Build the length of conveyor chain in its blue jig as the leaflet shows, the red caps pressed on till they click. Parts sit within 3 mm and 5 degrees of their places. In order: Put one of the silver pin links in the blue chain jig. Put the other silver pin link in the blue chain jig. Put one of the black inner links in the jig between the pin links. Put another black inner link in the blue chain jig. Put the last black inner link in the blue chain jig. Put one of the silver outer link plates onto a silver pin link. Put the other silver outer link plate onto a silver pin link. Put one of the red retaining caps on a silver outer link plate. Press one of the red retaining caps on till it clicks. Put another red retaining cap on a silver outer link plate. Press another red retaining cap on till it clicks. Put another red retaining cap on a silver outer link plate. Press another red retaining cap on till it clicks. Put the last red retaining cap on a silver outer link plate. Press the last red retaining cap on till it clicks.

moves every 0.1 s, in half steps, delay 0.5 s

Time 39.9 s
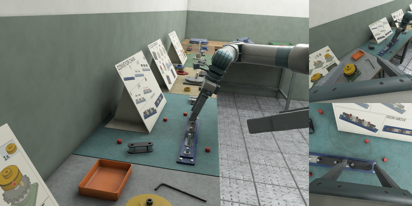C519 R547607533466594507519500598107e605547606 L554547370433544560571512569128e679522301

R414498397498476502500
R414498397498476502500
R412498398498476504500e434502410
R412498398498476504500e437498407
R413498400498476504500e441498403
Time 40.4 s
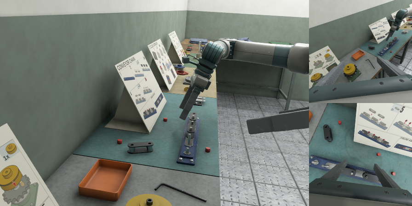C519 R532602517465594503506499600107e591544595 L554547369433544560571512569128e679522301

R414498399498478504500e447502404
R419498405498480504500e451500402
R426498412498482504500
R437502427500484504500
R449512444500488502500
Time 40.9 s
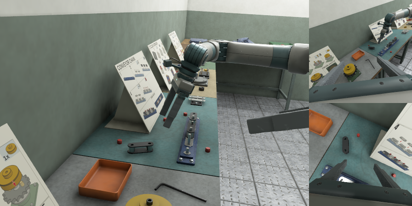C519 R513602495465593496489500599107e576545575 L554547369433544560571512569128e679522301

R466520463500492502500
R482524480498494502500
R493518493
hold
hold
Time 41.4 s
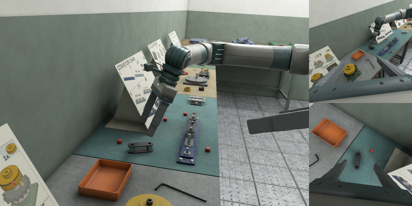C519 R497602476465593491475500597107e566544556 L554547369433544560571512569128e679522301

hold
hold
R502506502500500500460
R504518502500500500460
R504538502500502500460
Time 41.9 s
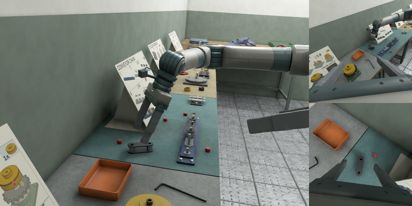C519 R493607472464593490472500596107e564547550 L554547370433544560571512569128e680522301

R504552502500502500473
R502556502
R502552502
R502540502
R502526502
R502514502
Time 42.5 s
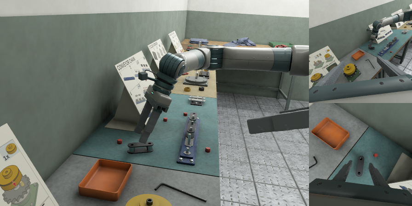C519 R493611472464593490472500596066e564550550 L554547369433544560571512569128e679522301

hold
hold
hold
hold
hold
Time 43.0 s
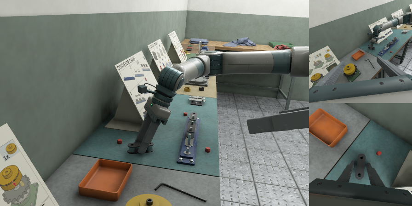C519 R493620472464593490473500596050e564555550 L554547369433544560571512569128e679522301

R502496502
hold
hold
R502498502500500500472
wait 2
R502498502
R502490502
R502480502
R504462502500492502500
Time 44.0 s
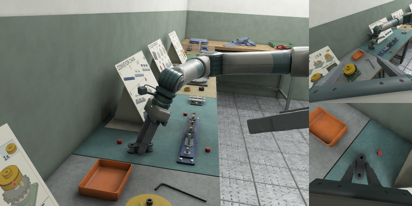C519 R493621472464593490473500596030e564555550 L554547369433544560571512569128e679522301

R508444501500482502500
R516432503500470500500
R524426502500462500500
R536430503500458500500
R550442499498454500500
R560454501498454500500
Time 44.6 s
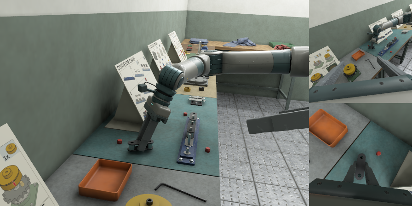C519 R493617472464593489471500596030e564554550 L554547369433544560571512569128e679522301

R568470500500454498500
R570482502500454500500
R570490500500452500500
R572494499500452500500
R574496499500454498500
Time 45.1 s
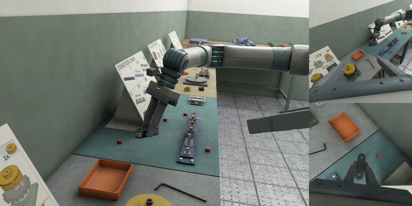C519 R500604472469593480445500583030e566547557 L554547369433544560571512569128e680523301

R574496501500454498500
R576496501500454498500
R574496501500456500500
R572496499500460500500e512500521
R564498500500466500500e510498517
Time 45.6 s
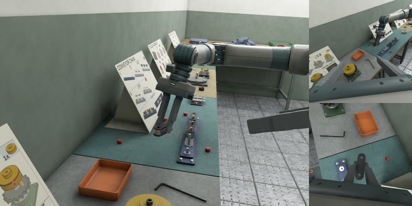C519 R516601472478593470418499557030e571547567 L554547369433544560571512569128e679523301

R556498501500472500500
R542504500500480500500
R526510502500488500500
R512512501
R504508502
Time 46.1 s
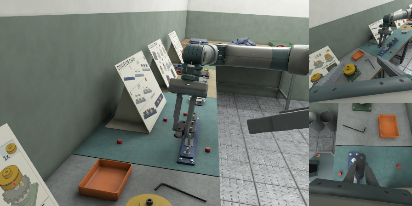C519 R529601471488593465405499531030e573548571 L554547369433544560571512569128e679523301

R502502502
hold
hold
hold
hold
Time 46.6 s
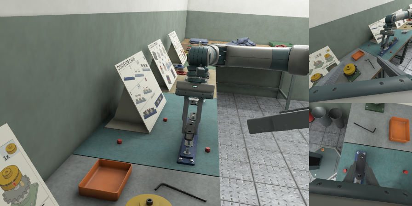C519 R536603471492593464402500520030e575549573 L554547369433544560571512569128e679523301

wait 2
R502500502
R502504502
R502510502
R502514502
R502524502
R502532502
R504538502
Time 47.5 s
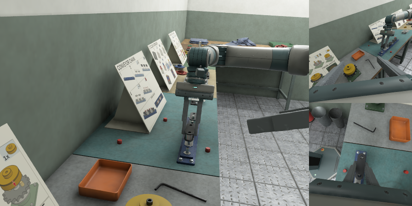C519 R536604471492593464402500520030e575549573 L554547369433544560571512569128e679523301

R502536502
R502530502
R502524502
R502516502
R502510502
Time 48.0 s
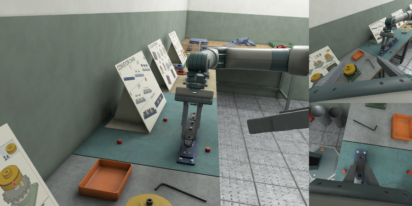C519 R536609471492593464402500520030e575552573 L554547369433544560571512569128e679523301

hold
hold
hold
R502500502500500500513
hold
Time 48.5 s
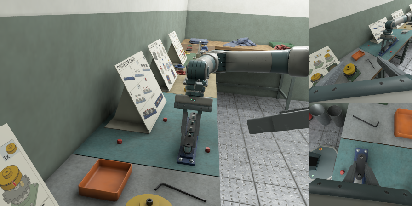C519 R536615471492593464402500520030e576557573 L554547369433544560571512569128e679523301

hold
hold
R504496502
R504484502
R502468502
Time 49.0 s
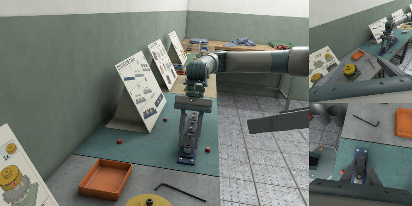C519 R536616471492593464402500520043e576557573 L554547369433544560571512569128e679523301

R503444508500504500500
R506426518500508500500
R513430553500518500500
R520450591500526500500
R525474620500534500500e571480596
R528488632500536500500e584486601
R528496636500538498500e589488596
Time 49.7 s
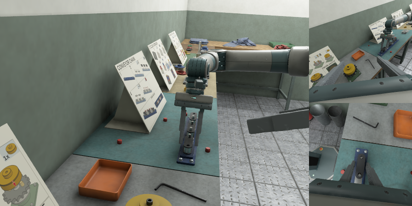C519 R536610472492593464402500521043e576553574 L554547369433544560571512569128e679523301

R528500634500540498500
R528500634502542498500
R530498636502544500500
R531498638502544498500
R531500638502544498500
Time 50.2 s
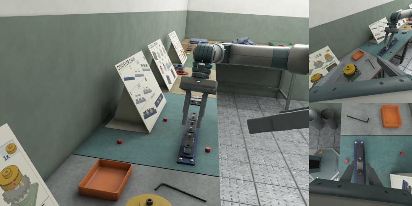C519 R540602492484593466409499541043e590548593 L554547370433544560571512569128e679522301

R529498638502546498500e612490564
R528498636502546500500e612486556
R528498636502548500500e611486548 Le496494500
R530500636502546500500
R529498638500546498500
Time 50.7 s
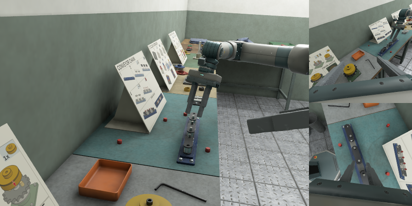C519 R545602518476593472424500565043e608547607 L554547369433544560571512569128e679523301

R529500638500546498500
R529498638500546498500
R529498638502546500500
R531500638502544500500
R531498638502544500500
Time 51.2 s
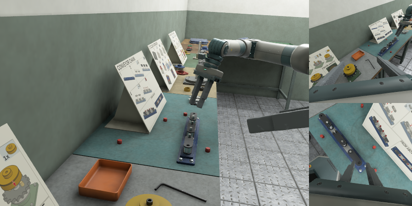C519 R552602550469593483453500588043e636545621 L554547370433544560571512569128e679522301

R528498636502542498500
R528498634502540498500
R525500624502536498500
R524500612502532500500
R520506593502526500500
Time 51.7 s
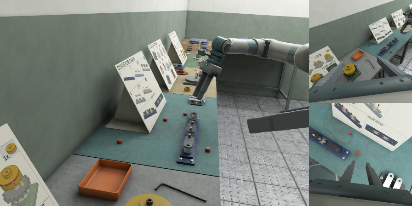C519 R558602579466594494484501599043e657544624 L554547370433544560571512569128e679522301

R516516571500520500500
R510522543500512500500
R506522524500508500500
R503514508
hold
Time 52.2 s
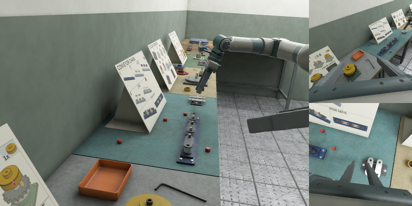C519 R563602606466594504512500599043e668543625 L554547370433544560571512569128e679522301

hold
hold
R502498500
hold
hold
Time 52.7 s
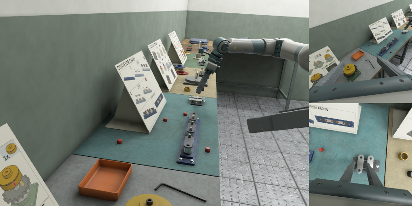C519 R565606614467594506519501598043e670543625 L554547370433544560571512569128e679522301

hold
R502498498
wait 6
R500504500500500502495
R498514500
R498530500
R500542500502500500500
R500548500
R502544500
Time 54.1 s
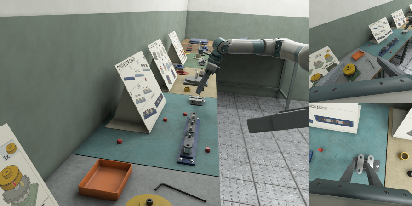C519 R565607614467594506520500598043e670543625 L554547370433544560571512569128e679522301

R502532500
R502522500
hold
R500504498
hold
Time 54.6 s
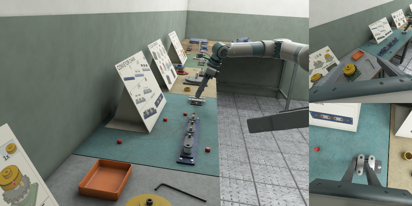C519 R564614614467594507520500598038e669545625 L554547370433544560571512569128e679522301

hold
hold
R502500498500500500484
hold
hold
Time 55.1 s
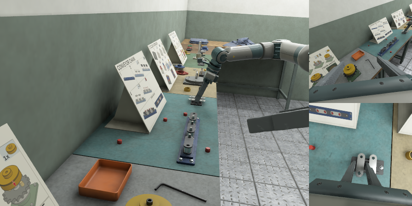C519 R564618614467594507520500598038e669545625 L554547370433544560571512569128e679522301

hold
R502496500
R502486500500500500490
R502468498500498500500
R499440492500488500500
R498418480500476500500
R494412454500464500500e492482501 Le498500500
R489418429500456500500
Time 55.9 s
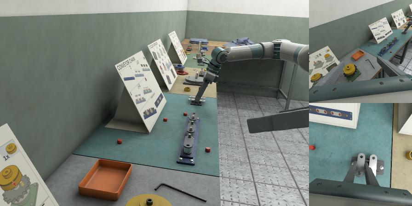C519 R564618614467594507520500598030e669545625 L554547370433544560571512569128e679522301

R483442405500452500500
R480464393500452500500
R480484391498452500500
R482492391498452500500
R484496393498452500500
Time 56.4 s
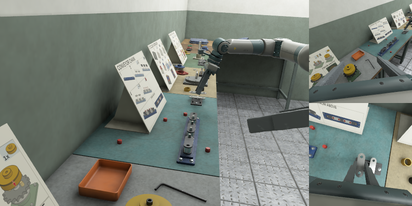C519 R563603608466594501502499600030e669542625 L554547370433544560571513569128e679522301

R482498395500452500500
R483498397500452500500e435500494
R483498397500452500500
R483498397498452502500
R483498397498452500500
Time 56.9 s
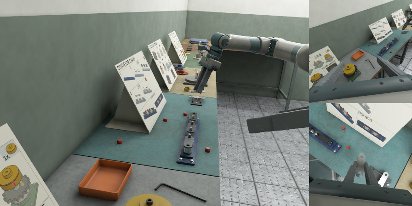C519 R558599585468594489467500594030e658543624 L554547370433544560571512569128e679522301

R483498397498452500500
R483498397500452500500
R480498395500452502500
R482498391498452502500e409504466
R482498389498452500500e402502461 Le496498500
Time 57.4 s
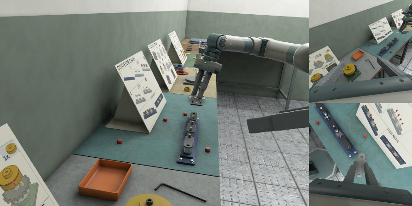C519 R554599563474594479436500577030e644544622 L554547370433544560571512569128e679522301

R482496387498452500500e399498455
R480498389500456500500e397504447
R483500397500460500500e407506448
R486512415500466502500
R492526438498474502500
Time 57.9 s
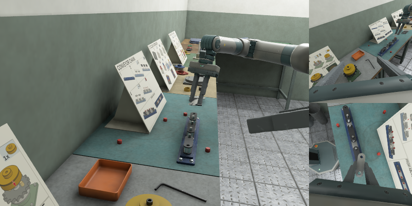C519 R550599541483594470413500550030e625545616 L554547370433544560571513569128e679522301

R497530466498484502500
R499528486
hold
R502508500
hold
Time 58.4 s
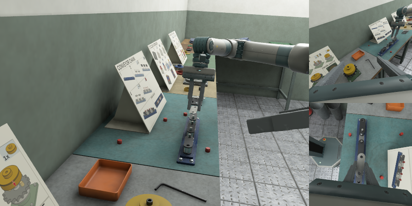C519 R546600521491594467403500525030e608546608 L554547369433544560571512569128e679522301

hold
hold
hold
hold
R502498502
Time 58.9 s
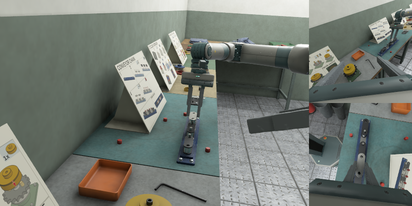C519 R545605518492594466402499520030e605549606 L554547370433544560571512569128e679522301

hold
hold
R502498502
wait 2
R502502502
R502506502
R502512502502498500500
R502514502
R502516502
R502518502500500500500
R502516502
R502512502
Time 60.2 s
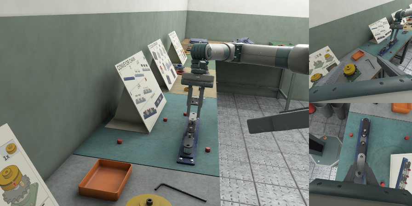C519 R545606519493594466402499520030e605550606 L554547370433544560571512569128e679522301

hold
hold
hold
hold
R502500502500500500514
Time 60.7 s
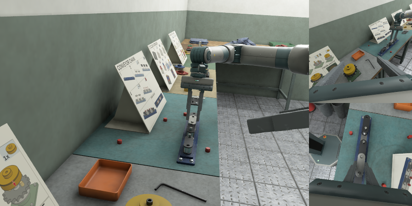C519 R545610519493594467402499519030e605552605 L554547370433544560571512569128e679522301

hold
hold
hold
R504490500
R504478500
R505462514500506500500
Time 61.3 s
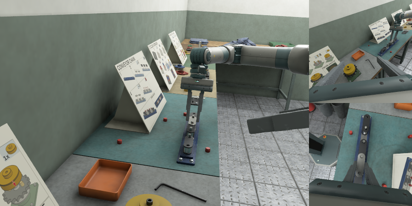C519 R545610519493594467402500519044e605552605 L554547370433544560571512569128e679522301

R509452537500518500500
R514456569500530500500
R521470600500538500500
R525488616500544500500e601486555
R525496622500546500500e607486552 Le498502498
R525500620500548500500
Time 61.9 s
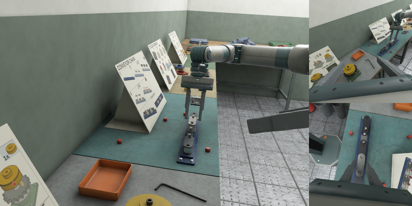C519 R546607520493594467402500521044e607550607 L554547369433544560571512569128e679522301

R525500616500548500500
R524498610500548500500
R524498608500548500500
R522498608500548500500
R522498606500548500500
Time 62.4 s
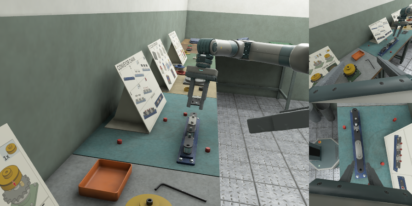C519 R549602538484594470411500545044e623547615 L554547370433544560571513569128e679522301

R522498606500548500500
R522498604500548500500
R522500606500548500500
R522500606502548500500
R522498608502548500500
